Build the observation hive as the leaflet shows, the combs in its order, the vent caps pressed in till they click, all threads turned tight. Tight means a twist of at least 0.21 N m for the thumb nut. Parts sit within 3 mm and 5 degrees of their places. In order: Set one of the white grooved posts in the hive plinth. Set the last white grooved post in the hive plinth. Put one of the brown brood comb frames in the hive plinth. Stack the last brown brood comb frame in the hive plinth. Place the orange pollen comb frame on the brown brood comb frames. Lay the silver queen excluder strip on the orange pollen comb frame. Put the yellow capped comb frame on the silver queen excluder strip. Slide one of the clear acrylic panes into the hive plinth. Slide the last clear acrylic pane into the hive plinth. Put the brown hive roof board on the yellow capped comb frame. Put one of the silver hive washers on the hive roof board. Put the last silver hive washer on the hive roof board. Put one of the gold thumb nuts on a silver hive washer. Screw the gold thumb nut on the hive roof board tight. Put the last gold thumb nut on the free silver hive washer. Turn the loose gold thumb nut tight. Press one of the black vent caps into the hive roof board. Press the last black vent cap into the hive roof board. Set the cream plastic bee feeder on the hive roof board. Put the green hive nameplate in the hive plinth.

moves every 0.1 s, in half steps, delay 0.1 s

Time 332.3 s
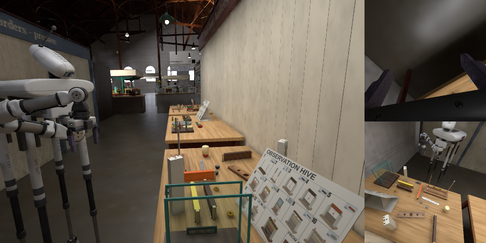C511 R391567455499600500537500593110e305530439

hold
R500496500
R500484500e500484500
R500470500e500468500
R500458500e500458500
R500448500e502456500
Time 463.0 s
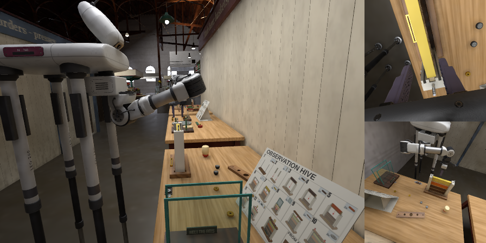C511 R494552551500600501600500503044e515502462

R506500448502514498500
R511500418502522498500
R514500396502528498500
R516500383502532498500
R517500375502532498500
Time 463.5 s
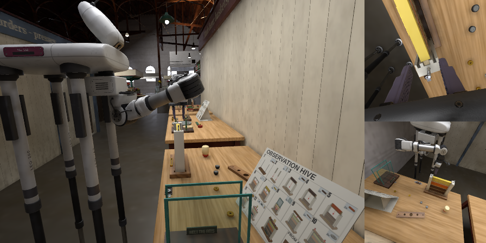C511 R496552531502600503599499484044e506504437

R517500373502534498500
R517500371502534498500e409538376
R517500371502534498500e398544386
R517500371502534498500e390544400
R517500371500536498500e375530409
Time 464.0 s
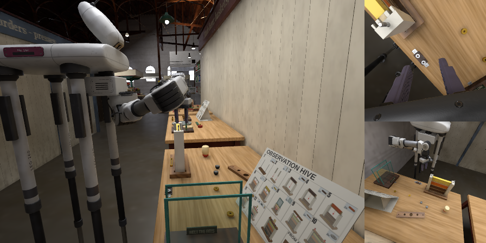C511 R501552497505600505589498454044e480514404

R517500369500534498497e357506425
R517500369502534498500
R517500371502534498500e366512457
R517500371502534496500e369502473
R517500371500534496500e389508484
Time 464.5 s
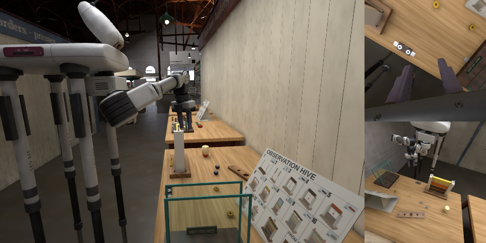C511 R505552462509599505570498429041e443517390

R515500370500534498500e408522489
R517502371502534498500
R517502371502536498500e432506501
R517502371502536498500e436480508
R517500371500534496500e452482508
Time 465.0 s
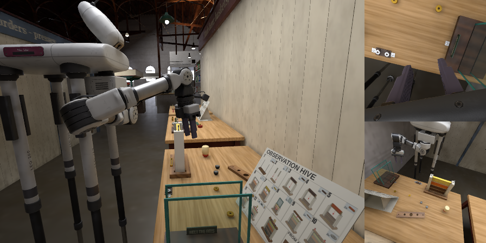C511 R509552428513599504543499410041e422520389

R517500371500534496500
R517502375502532496500
R516502383502530498500
R514500400500526498500
R513500420500522498500
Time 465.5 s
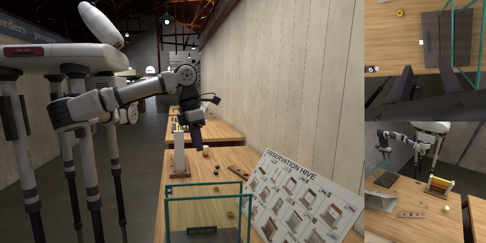C511 R513552395516599503515500401041e417520389

R510500442500516498500
R507502460500512500500
R505502480
hold
hold
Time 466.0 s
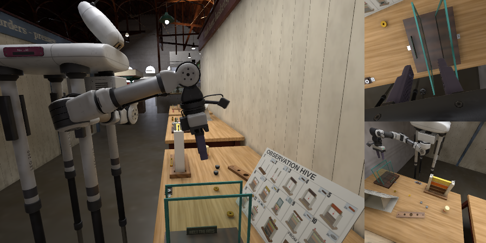C511 R515553383517599501504501400041e418520389

hold
R500520502
R502544504
R502568504
R502578506
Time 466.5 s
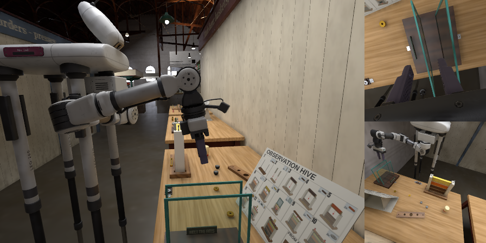C511 R515559384517599501504500400041e418524389

R502572506
R502560504
R500544502
R498530502
R500514500
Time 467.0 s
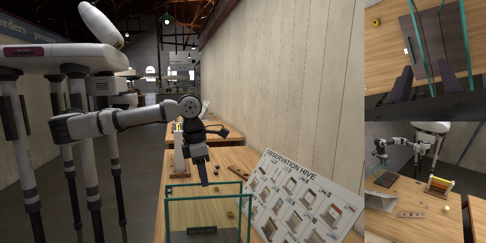C511 R515574384517599501504501400041e416531389

hold
hold
R500500500500498500460
hold
hold
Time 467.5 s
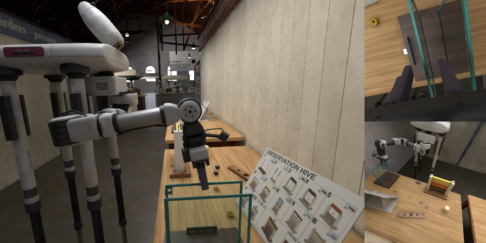C511 R515576384517599501504500400041e416532389

hold
hold
hold
hold
hold
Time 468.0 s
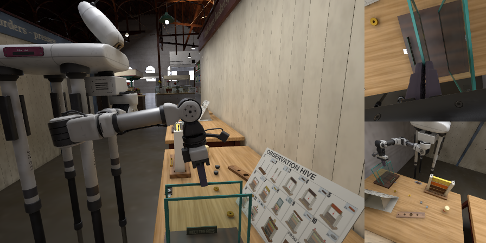C511 R515576384517599501504500400004e416532389

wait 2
Re498492500
Re494466504
Re492442506
Re494438508
R500500498498500500500e496440508
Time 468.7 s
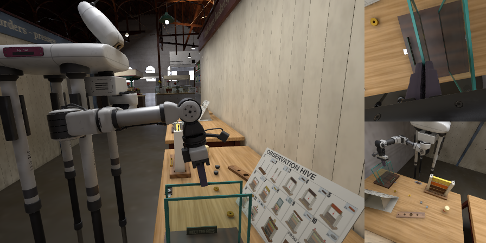C511 R515576385517598501504501400004e415522390

R500490500e500446508
R500468500e500458508
R500440500500500500500e500464508
R500412500
R498396506500498500500
